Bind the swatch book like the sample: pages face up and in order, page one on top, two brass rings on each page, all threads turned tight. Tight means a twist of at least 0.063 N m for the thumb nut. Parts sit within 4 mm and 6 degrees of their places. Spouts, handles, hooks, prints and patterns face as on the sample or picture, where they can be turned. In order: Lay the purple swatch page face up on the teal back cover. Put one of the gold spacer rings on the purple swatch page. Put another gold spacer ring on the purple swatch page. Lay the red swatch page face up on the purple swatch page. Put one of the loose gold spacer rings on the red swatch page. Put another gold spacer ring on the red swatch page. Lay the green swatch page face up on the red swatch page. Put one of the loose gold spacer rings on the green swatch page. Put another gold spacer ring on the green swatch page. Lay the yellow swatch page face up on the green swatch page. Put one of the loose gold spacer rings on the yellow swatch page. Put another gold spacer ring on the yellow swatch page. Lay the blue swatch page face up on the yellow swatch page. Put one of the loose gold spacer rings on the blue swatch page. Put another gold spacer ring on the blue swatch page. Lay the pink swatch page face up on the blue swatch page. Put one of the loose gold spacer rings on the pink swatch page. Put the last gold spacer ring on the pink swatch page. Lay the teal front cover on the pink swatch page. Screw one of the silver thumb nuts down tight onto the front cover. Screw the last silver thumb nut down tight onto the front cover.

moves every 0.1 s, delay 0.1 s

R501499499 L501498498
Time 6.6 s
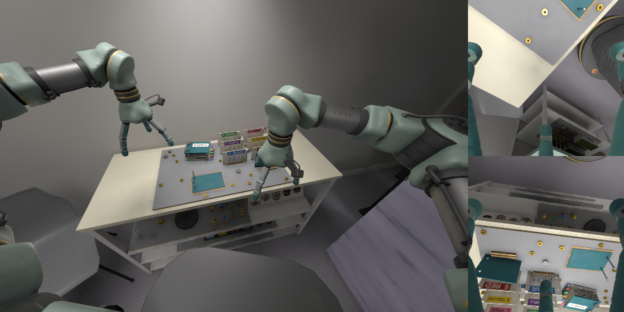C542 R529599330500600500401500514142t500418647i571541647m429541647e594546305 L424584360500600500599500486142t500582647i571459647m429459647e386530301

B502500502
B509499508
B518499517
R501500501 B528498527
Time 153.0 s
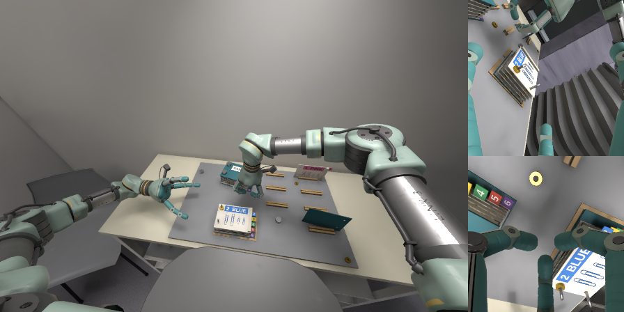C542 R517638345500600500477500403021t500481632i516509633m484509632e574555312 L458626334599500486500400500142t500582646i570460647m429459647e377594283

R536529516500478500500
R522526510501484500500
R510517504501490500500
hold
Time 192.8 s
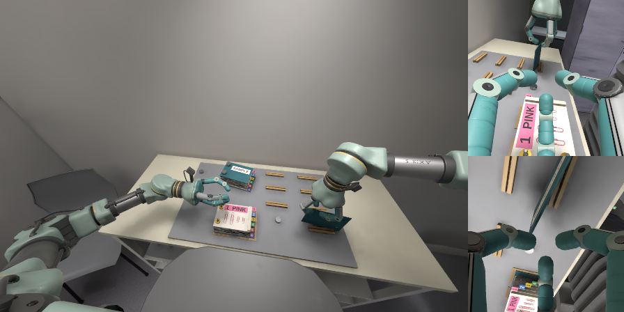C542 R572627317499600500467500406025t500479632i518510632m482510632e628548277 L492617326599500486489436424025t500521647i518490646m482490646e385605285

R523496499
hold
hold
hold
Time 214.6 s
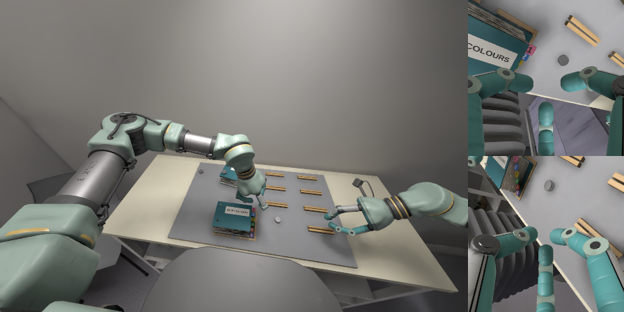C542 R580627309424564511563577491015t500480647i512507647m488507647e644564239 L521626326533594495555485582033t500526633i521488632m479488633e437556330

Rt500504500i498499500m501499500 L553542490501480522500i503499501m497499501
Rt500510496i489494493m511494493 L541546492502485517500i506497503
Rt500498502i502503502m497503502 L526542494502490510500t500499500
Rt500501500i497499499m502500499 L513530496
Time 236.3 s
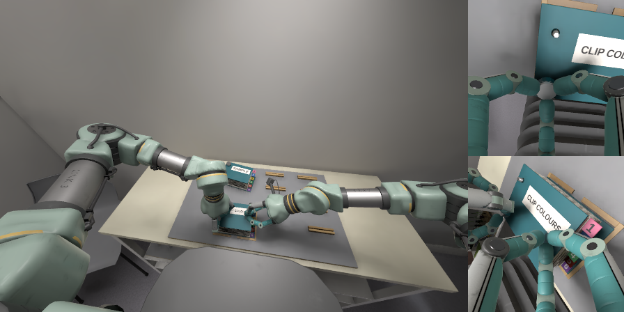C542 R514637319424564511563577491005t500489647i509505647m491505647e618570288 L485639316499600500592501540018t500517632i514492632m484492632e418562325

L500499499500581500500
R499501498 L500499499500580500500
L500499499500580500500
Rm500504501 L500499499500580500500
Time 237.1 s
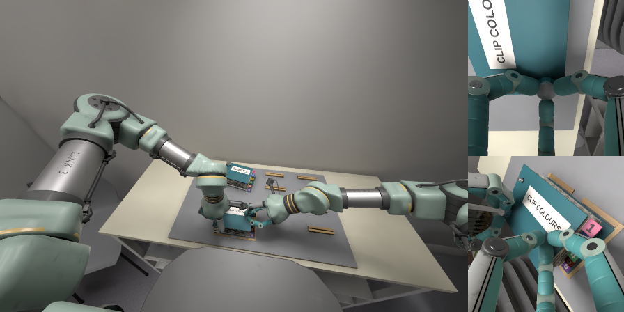C542 R514637319424564511563577491005t500489647i509505647m491505647e618570287 L485639316500600501524501403018t500517632i514492632m485492632e425545327

L499499499500580500500
L499499499500580500500
Ri501503501 L499499499500580500500
Rm501504501 L499499499500574500500
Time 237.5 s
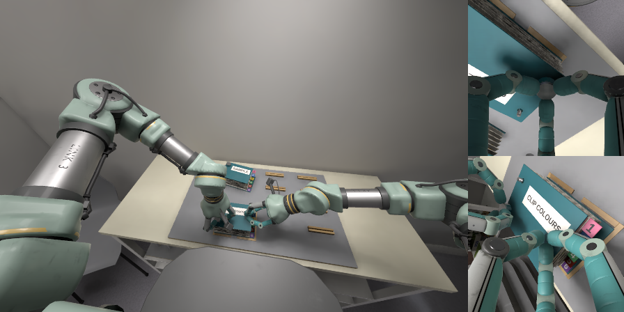C542 R514637319424564511563577491005t500489647i509505647m491505647e618570287 L485639316500600501451501413018t500517632i514492632m485492632e430538326

L499499499500565501500
L499499499500546501500
hold
R499501498 L499499499500511500500t500496498i493504496m508502496
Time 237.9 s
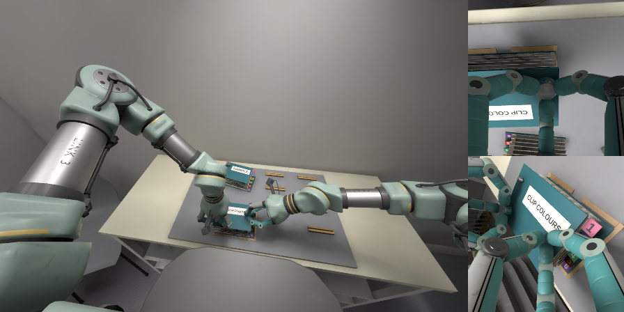C542 R514637319424564511563577491005t500489647i509505647m491505647e618570288 L485639316500600500404500471018t500517632i514492632m485492632e435532326

Lt500497499i495503497m507501497
hold
hold
Lt500498499m505502497
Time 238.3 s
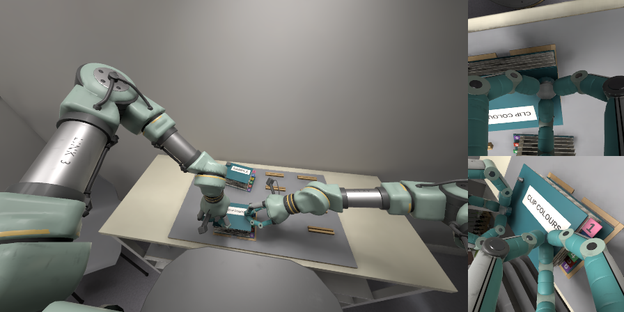C542 R514637319424564511563577491005t500489647i509505647m491505647e618570287 L485639316500600500403500477018t500517632i515492632m485491632e435531326

Ri500503500 L500499499t500499499i498501499m502501499
Lt500501500i501500500m499500500
L500498499500498500500t500502500i502499500m498499500
L499499499500484500500t500504500i503498500m497498500
L499499499500467500500t500505500i504497500m496497500
Ri500502501 L499499499500449500500i504497500m496498500e482523502
Rm500504500 L500499499500436500500
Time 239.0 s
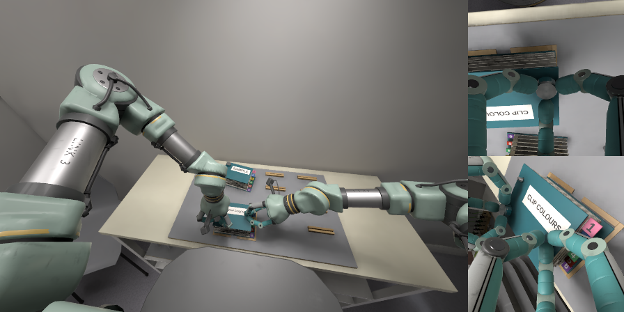C542 R514637319424564511563577491005t500489647i509505646m491505647e618570288 L485639316500600500407500464025t500521632i517491633m483490633e434532326

L499499499500429500500
L499499500501425500500t500501501
Ri500503501 L499499500501424500500
L500499499500423500500
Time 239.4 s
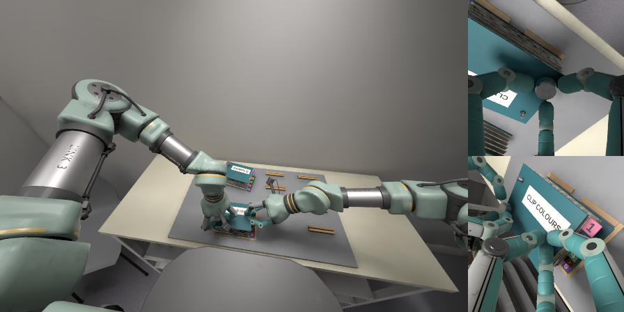C542 R514637319424564511563577491004t500489647i509505647m492505646e618570287 L485638316500600500452500412030t500523632i520489633m480489633e428539326

L500499499500423500500
Rm500504501 L500499499500423500500
L499499499500424500500
L499499499501424500500
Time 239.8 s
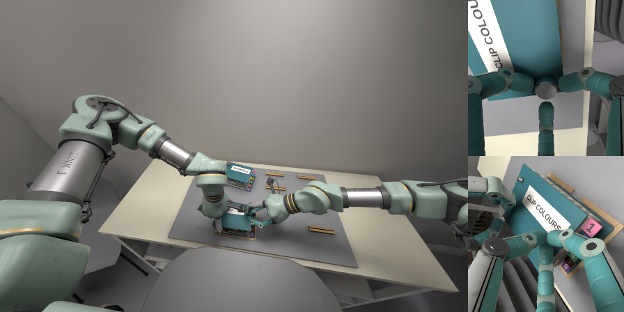C542 R514637319424564511563577491004t500489647i509505647m491505646e618570287 L485638316500600500533500405031t500524633i520489633m480489633e424547327

L499499499501424500500
Rm499504502 L499499499501423500500
L500499499500423500500e491521498
L500499499500423500500
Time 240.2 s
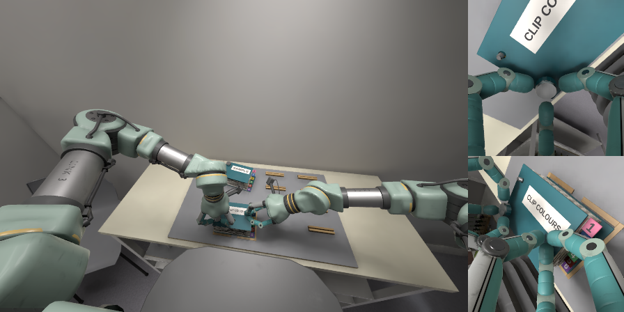C542 R514637319424564511563577491004t500489647i509505647m491505646e618570287 L485638316500600500591500459031t500524633i520489633m480489633e420554326

L499499499500423500500
L499499499500423500500
L499499499500424500500
L500499499500424500500
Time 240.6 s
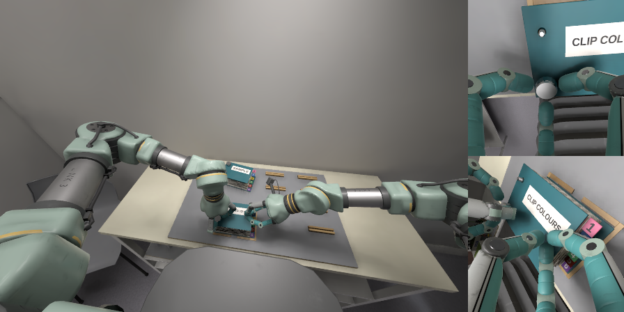C542 R514637319424564511563577491004t500489647i509505647m492505647e618570287 L485638316500600500595501530031t500524633i520489633m480489633e418562325

L500499499501424500500
Ri501503500 L500499499501423500500
Rm498504501 L500499499500423500500
L500499499500423500500
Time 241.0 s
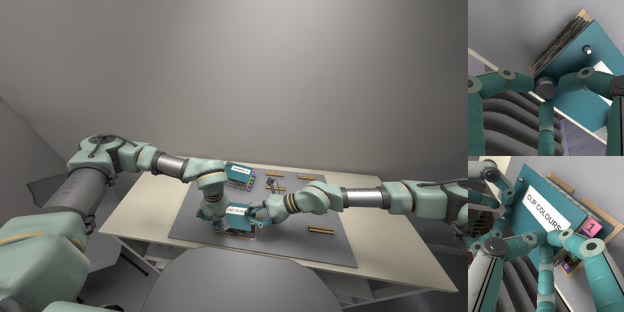C542 R514637319424564511563577491004t500489647i509505647m492505647e618570287 L485638316500600500534500594031t500524633i520489633m480489633e416570323

L500499499500424500500
L499499499500424500500
L500499499500424500500
L500500499500423500500
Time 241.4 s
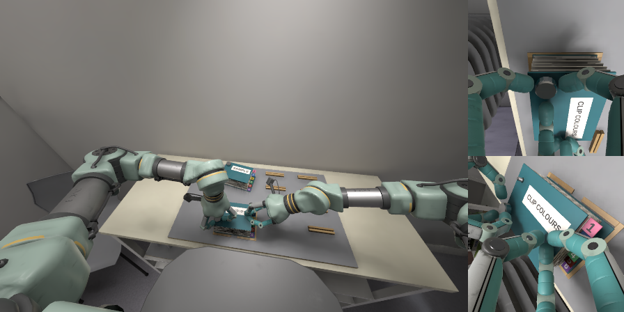C542 R514637319424564511563577491004t500489647i509505646m492505646e618570287 L485638316500600500454500589031t500524633i520489633m480489633e415578321

L500500499500423500500
L500499499500424500500
Ri501503501 L500499499500430500500
Rm497504502 L500499499500440500500t500495500i496502500m504502500
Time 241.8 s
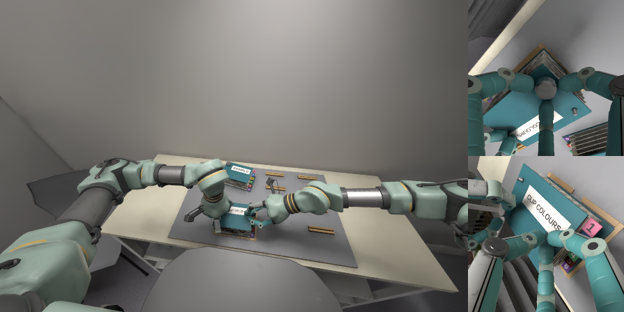C542 R514637319424564511563577491004t500489647i509505646m492505646e618570287 L485638316500600500403500526031t500524633i520489633m480489633e415587319

Ri501502502 L500500499500459500500t500494500
L500500499500477500500i496502500m504502500
Lt500496500i496502500m505502500
Lt500497500i496502500m504502500
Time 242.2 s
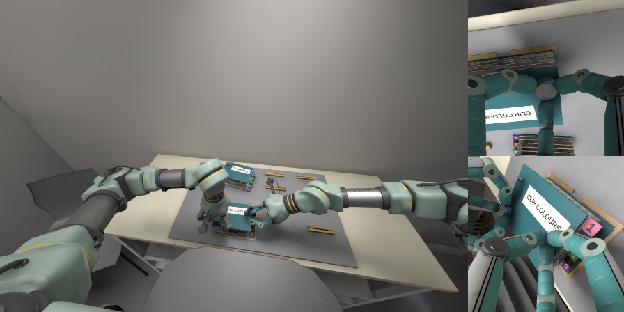C542 R514637319424564511563577491004t500489647i508505647m491505646e618570287 L485638316500600500404500474023t500519633i517490633m483490633e416593317

Lt500502500i496502500m504502500
Lt500500499i499501499m502501499
Lt500497497i496502496m505503496
L499500499
Ri502503501 Li496502497
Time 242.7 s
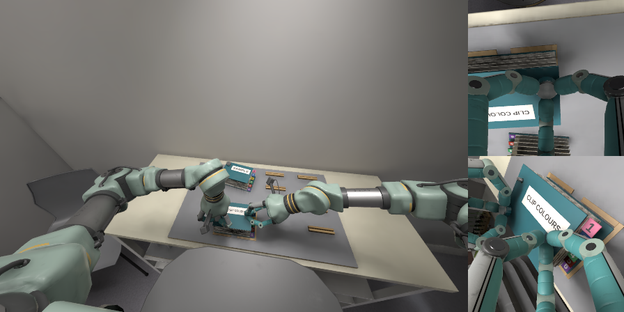C542 R514637319424564511563577491004t500489647i508505647m491505647e618570287 L485638316500600500404500471018t500518632i514492632m485492633e416593316

hold
Lt500496498i495503498m506503496
L498500499m507504496
Lt500495497i494504497m507504495
Li493504496m508505494
Lt500495497
hold
Ri503503501
hold
Rm497504502 L499500499500508500500
L499500499500524500500
L499500499500542500500
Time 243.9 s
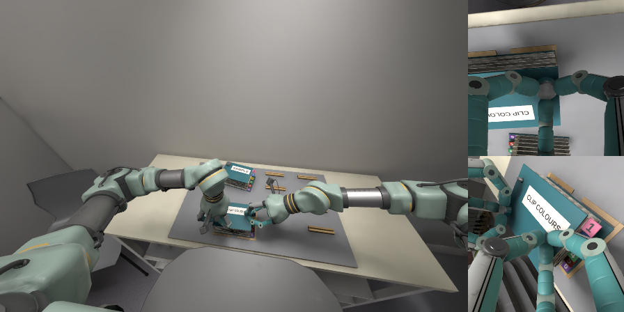C542 R514637319424564511563577491005t500489647i509505646m491505646e618570288 L485639316500600500404500472018t500517632i514492632m485491632e416593316

L499500499500558500500
Ri502503502 L499500499500568500500
L499500499500573500500
L498500499500575500500
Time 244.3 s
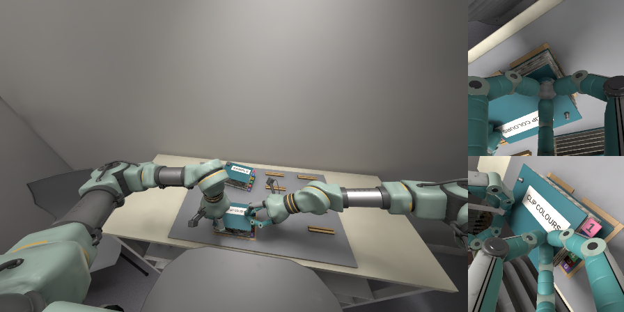C542 R514637319424564511563577491005t500489647i509505646m491505646e618570288 L485639316500600500403500524018t500517632i514492632m485491632e415587319

L498500499500576500500
L498500499500576500500
L499500499500576500500
L499500499500576500500
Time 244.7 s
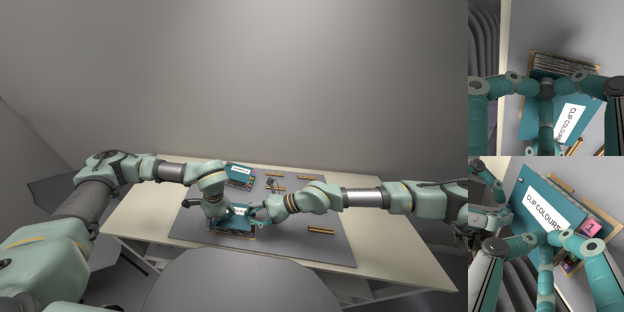C542 R514637319424564511563577491004t500489647i509505647m491505647e618570288 L485639316500600500450500587018t500517632i514491632m485492632e415579321

L499500499500576500500
L499500499500576500500
L499500499500576500500
L499500499500577500500
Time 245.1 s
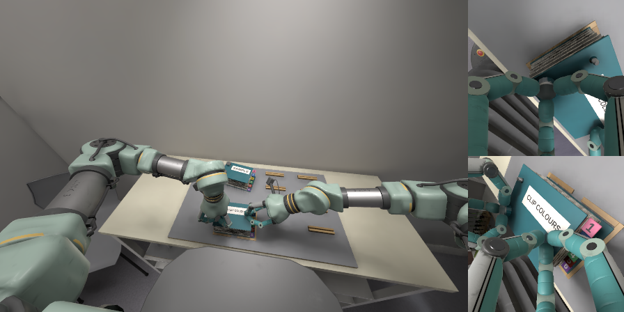C542 R514637319424564511563577491005t500489647i509505647m491505647e618570288 L485639316500600500529500596018t500518632i514492632m485492632e416570323

L499500499500577500500i494504497m509504494
L499500499500576500500
L499500499500576500500
L499500499500576500500
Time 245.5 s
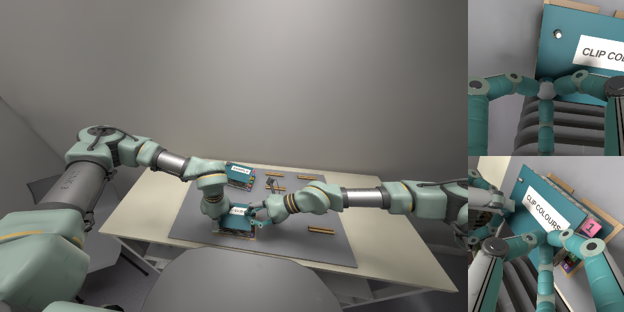C542 R514637319424564511563577491004t500489647i509505647m491505647e618570287 L485639316500600500590500544018t500518632i514492632m485492632e418562325

Ri503503501 L499500499500576500500
L499500499500576500500
L499500499499576500500
Ri503503502 L500500499499576500500
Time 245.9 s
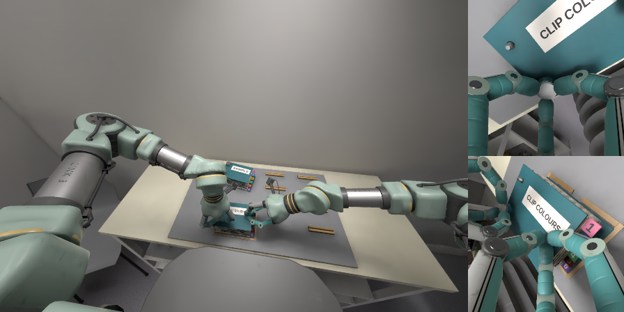C542 R514637319424564511563577491005t500489647i509505646m491505647e618570287 L485639316500600500593500464018t500518632i514492632m485492632e420554326

L500500499500576500500e514473502
L499500499500576500500
L499500499500576500500
L499500499500576500500
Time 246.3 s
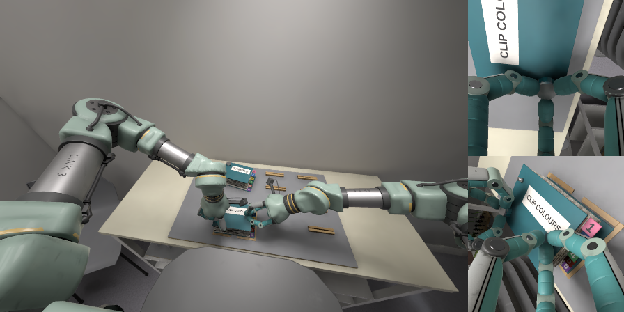C542 R514637319424564511563577491005t500489647i509505647m491505647e618570287 L485639316500600500538500407018t500518632i514492632m485491632e424546327

L499500499500576500500
L499500499500576500500e511486500
Ri502503502 L499500498500576500500e509489500
Rm498504502 L499500498500573500500
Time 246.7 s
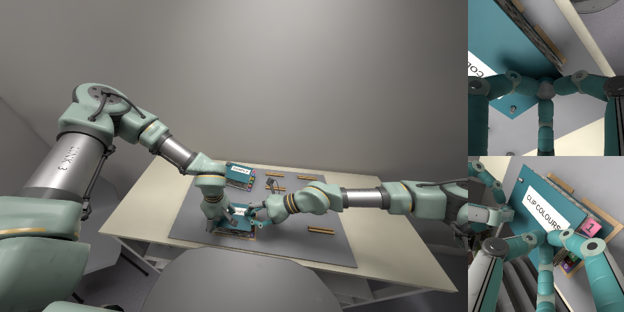C542 R514637319424564511563577491005t500489647i509505647m491505647e618570288 L485639316500600500458500409018t500518632i514492632m486491632e428539327

L499500498500566500500
L499500499500551500500
Ri502503501 L499500499501532500500
hold
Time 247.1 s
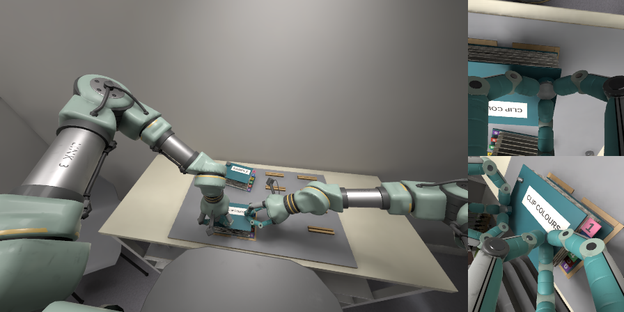C542 R514637319424564511563577491005t500489647i509505647m491505647e618570287 L485639316500600500409500460018t500517632i514492632m485491632e431535326

hold
hold
hold
Lt500496497i496503498m507504495
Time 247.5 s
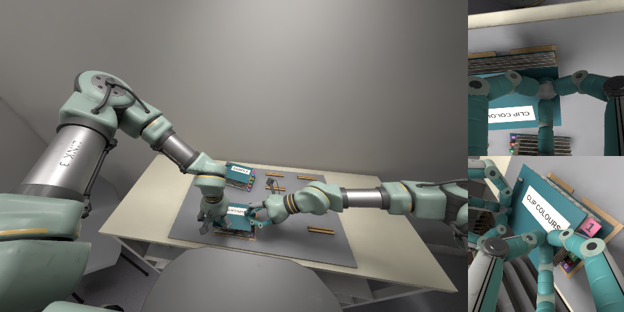C542 R514637319424564511563577491005t500489647i509505647m491505647e618570288 L485639316500600500404500473018t500517632i514492632m485491632e432534326

L499499499t500499499i498501499m502501498
Lt500501500i501500500m499500500
Rm498505501 L499499499500497500500t500502500i502499500m498499500
L499499499500484500500t500504500i503498500m497498500
L499499499500467500500t500505500i504498500m496498500
L500499499500449500500m496498500
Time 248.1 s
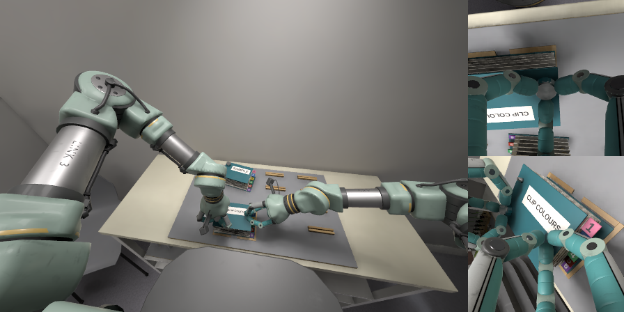C542 R514637319424564511563577491005t500489647i509505647m491505647e618570287 L485639316500600500405500469022t500519632i516491632m484490632e432535326

L500499499500436500500i503499500
L500499499500429500500t500501501i502499501
L500499500500425500500
L499499500500424500500
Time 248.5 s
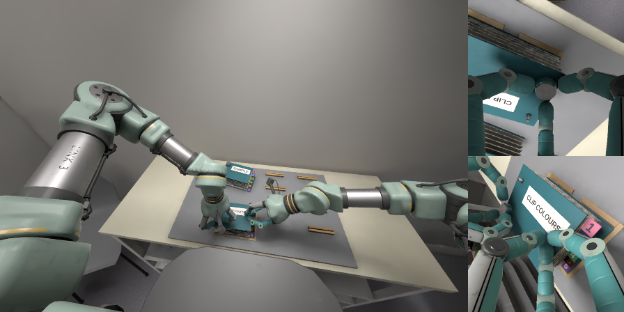C542 R514637319424564511563577491005t500489647i509505647m491505647e618570287 L485639315500600500439500421030t500523632i519489632m480488632e428540327

L499499499500423500500
L499499499500424500500
Rm499504501 L500499499500424500500
L500499499501424500500
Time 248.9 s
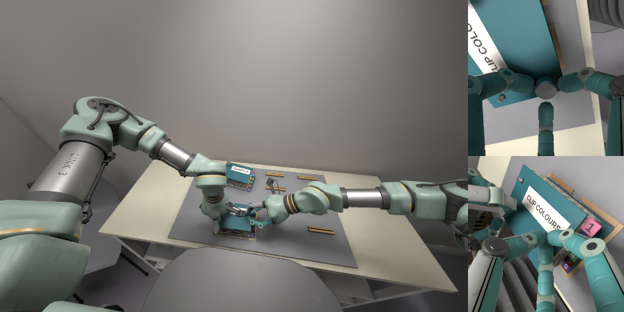C542 R514637319424564511563577491005t500489647i509505647m491505647e618570287 L485639316500600500516500401031t500524633i520489632m480488632e424548327

L499499499500423500500
Ri501502500 L499499499501423500500
L499499499500423500500
L500499499500424500500
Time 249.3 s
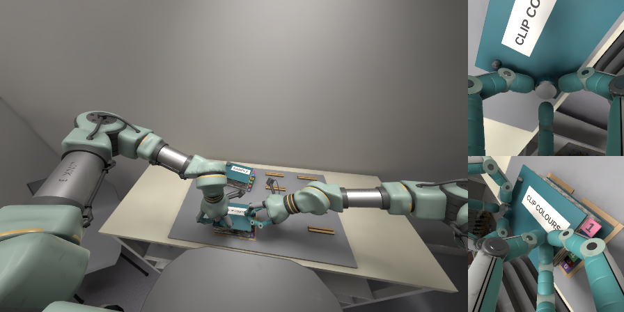C542 R514637319424564511563577491005t500489647i509505647m491505647e618570287 L485639316500600500583500445031t500524633i520489632m480488632e420556326

Ri501502501m499504502 L499499499500424500500
L500499499501424500500
L499499499501424500500
L500499499500423500500
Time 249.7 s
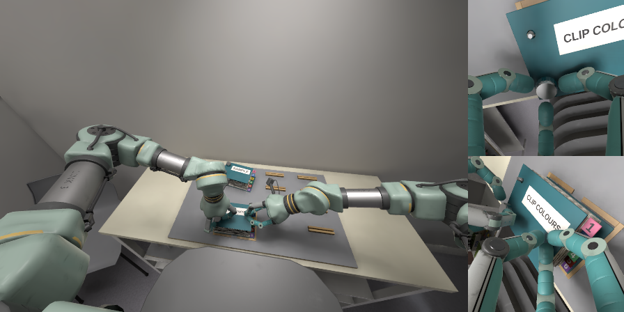C542 R514637319424564511563577491005t500489647i509505646m491505647e618570287 L485639316500600500597500523031t500524633i520489632m480488632e417564325

L499499499500423500500
L500499499500423500500
L500499499500424500500
Ri500502501 L500499499500424500500
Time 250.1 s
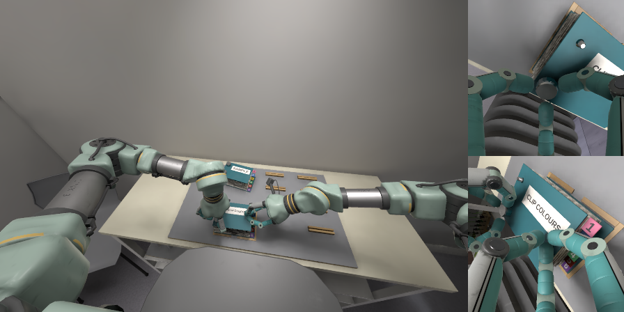C542 R514637319424564511563577491005t500489647i509505647m491505647e618570287 L485639316500600500549500587031t500524633i520489632m480488632e415572323

L500499499500424500500
L499499499500424500500
L499499499500424500500
Rm498505501 L500500499500424500500
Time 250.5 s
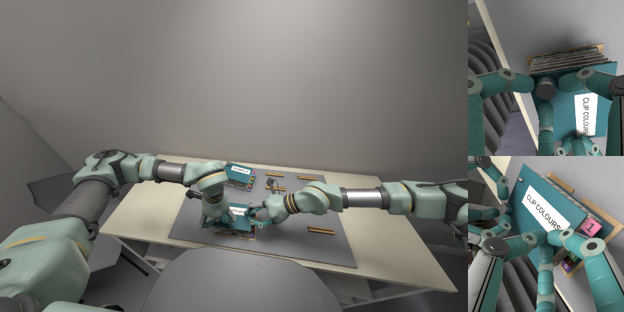C542 R514637319424564511563577491005t500489647i509505647m491505647e618570287 L485639316500600500470500595031t500524633i520489632m480488632e415581321

L500500499500423501500e503518495
L500499499500423501500
L500499499500425501500
L500499499500431500500
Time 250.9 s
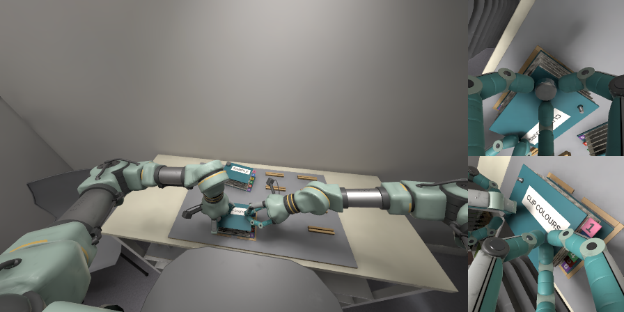C542 R514637319424564511563577491005t500489647i509505647m491505647e618570287 L485639316500600500409500542031t500524633i520489632m480488632e415587318

L500499499500440500500t500495500i497502500m503502500
L500499499500458500500t500494500i496502500m504502500
Rm499504501 L500500499i496502500m504502500
Lt500496500i496503500m504502500
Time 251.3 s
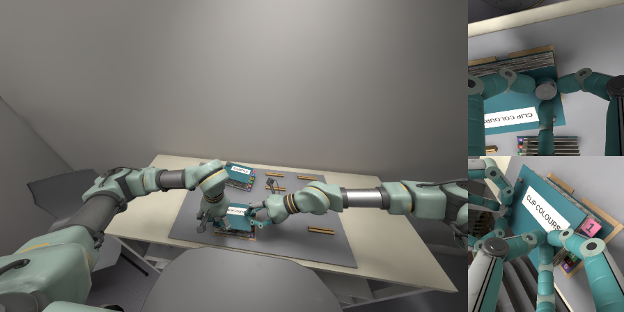C542 R514637319424564511563577491005t500489647i509505647m491505647e618570287 L485639316500600499403500476025t500520633i518490633m482489632e416594316

Lt500496500i496503500m504502500
Lt500501500i500501500m500501500
Ri500503500 Lt500499498i497501498m503502498
Lt500498497i495502496m504503496
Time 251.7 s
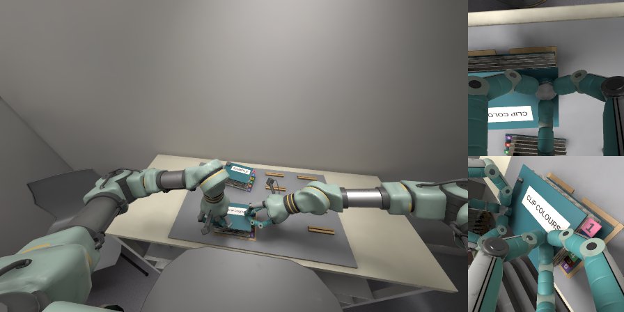C542 R514637319424564511563577491005t500489647i509505647m491505646e618570288 L485639316500600499405499468020t500518633i516491633m484491633e417594316

Lt500496498m505503497
R499501498 L499499499501503500500
L499499499501516500500t500497499i496502498
L499499499500533500500
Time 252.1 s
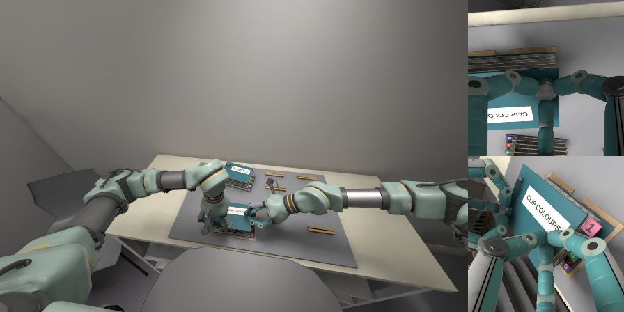C542 R514637319424564511563577491005t500489647i509505646m491505646e618570288 L485639316500600500405500470019t500517632i515491632m485491632e417594316

Rm499504502 L499500499500552500500
Ri500502501 L499500499500565500500
L499500499500572500500i496503498
L500500499500575500500
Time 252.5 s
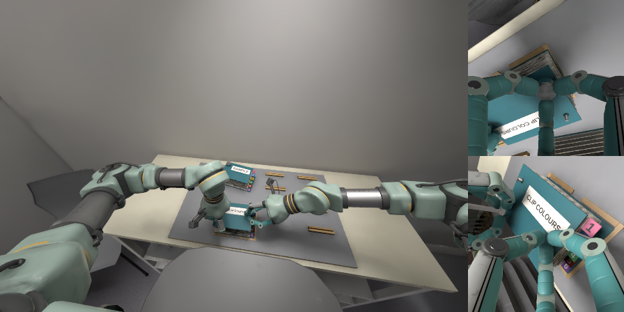C542 R514637319424564511563577491005t500489647i509505646m491505647e618570288 L485639316500600500403499523019t500517632i515491632m484491632e416590318

L500500499500577500500
L500500499500578500500
L499500499500578500500
L499500499500578500500
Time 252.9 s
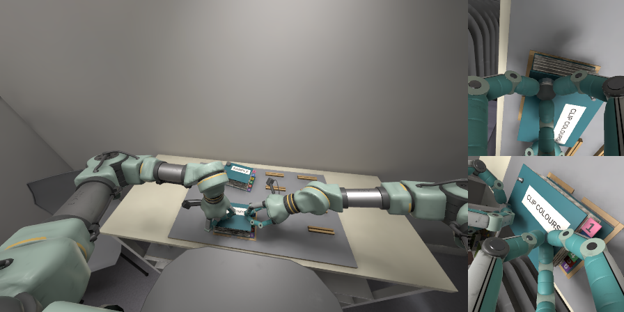C542 R514637319424564511563577491005t500489647i509505647m491505647e618570288 L485639316500600501451499587019t500517632i514492632m484492632e415581321

L499500499500577500500
Rm499505501 L499500499500577500500
L499500499500577500500
L499500499500578500500
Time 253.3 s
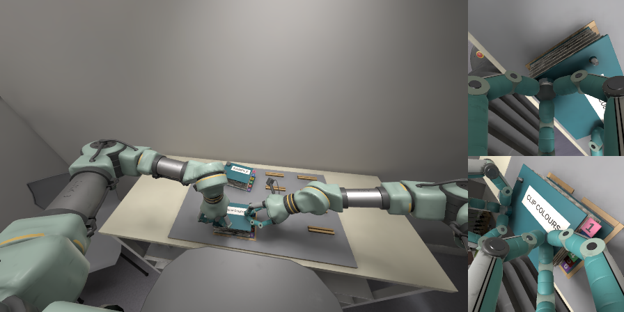C542 R514637319424564511563577491005t500489647i509505647m491505647e618570288 L485639316500600501531499595019t500517632i514492632m484492632e415572323

L500500499500578500500
L500500499500577500500
L500500499500571500500i498503499m506500497
L500500499500562500500
